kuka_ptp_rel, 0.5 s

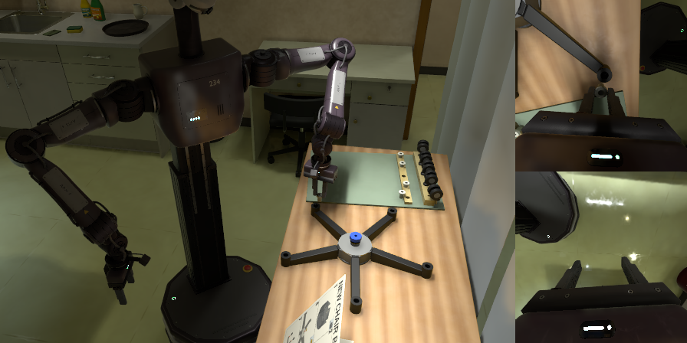R joints 69 79 -120 108 -41 -18 -127, 286 -381 1, 0 0 -100, 86 -50 0, 75. L joints 76 90 -115 127 -57 -22 -115, 261 349 88, 0 1 -100, -81 -58 0, 23. Torso joints 829. Base. Camera 1361 -419 1127, -74 35 -58, 45 89 -4

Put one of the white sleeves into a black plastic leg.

L: PTP_REL {A1 -0.29, A2 -1.34, A3 0.11, A4 0.64, A5 -0.42, A6 -0.76, A7 0.92}
L: GRIP(0.0)
